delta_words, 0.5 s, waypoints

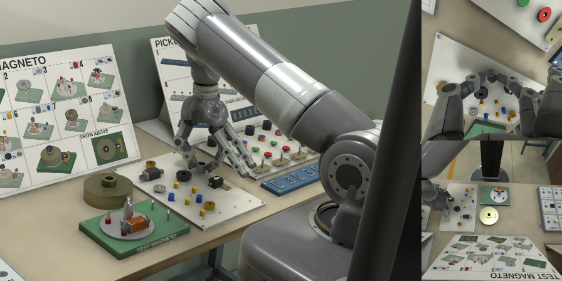R 63 744 1556, 6 100 -2, 93 -7 -35, 22, tips 0 -25 176, 30 118 163, 0 21 178, -30 118 163. Camera 778, 5 40 91, 99 -11 0

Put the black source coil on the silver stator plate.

R left 39 up 10 away 9 close 15t500502500i500499501m500497499r500501498
